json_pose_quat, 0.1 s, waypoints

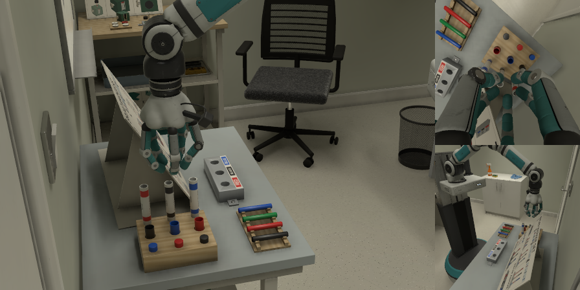R 700 152 198, 0 0 -100, 100 3 0, 30, tips 0 -23 146, 22 -7 146, 14 18 146, -14 19 147, -21 -7 146. Base. Camera 490 1110 714, 11 -89 -44, -99 -11 -3
{"arm": {"position": [0.700, 0.152, 0.198], "rotation": [0.001, -0.696, -0.718, 0.001], "gripper": 0.030, "thumb": [0.000, -0.023, 0.146], "index": [0.022, -0.007, 0.146], "middle": [0.014, 0.018, 0.146], "ring": [-0.014, 0.019, 0.147], "little": [-0.021, -0.007, 0.146]}, "base": [0.000, 0.000, 0.000]}

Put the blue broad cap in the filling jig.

{"arm": {"position": [0.701, 0.158, 0.175], "rotation": [0.000, -0.694, -0.720, 0.002], "gripper": 0.031, "thumb": [0.000, -0.024, 0.146], "index": [0.021, -0.007, 0.146], "middle": [0.014, 0.019, 0.146], "ring": [-0.013, 0.019, 0.147], "little": [-0.021, -0.007, 0.147]}}
